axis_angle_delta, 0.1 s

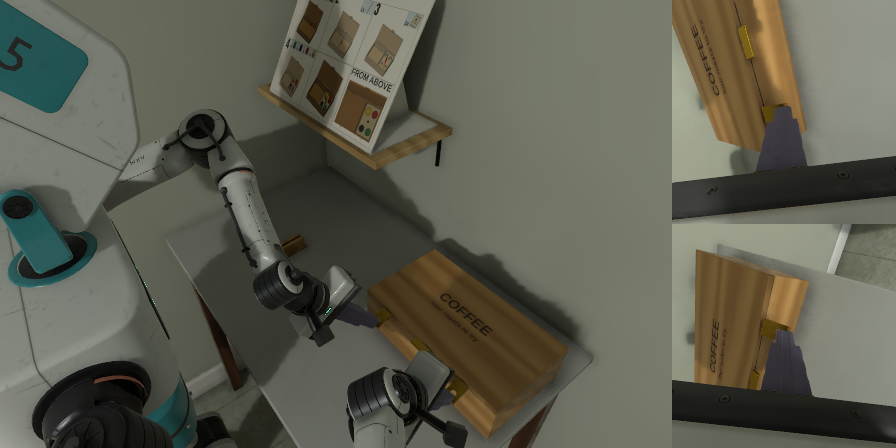R 484 -303 104, 63 8 -78, -77 -10 -63, 0. L 484 -103 105, 64 -8 -77, -76 9 -64, 0. Base. Camera 143 -538 818, 41 65 -64, 82 -58 -5

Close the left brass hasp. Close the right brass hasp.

right position: 0.2 0.0 -1.0; rotation: -0.20 0.98 0.01 0.1
left position: 0.2 0.0 -1.1; rotation: -0.71 0.65 0.28 0.1
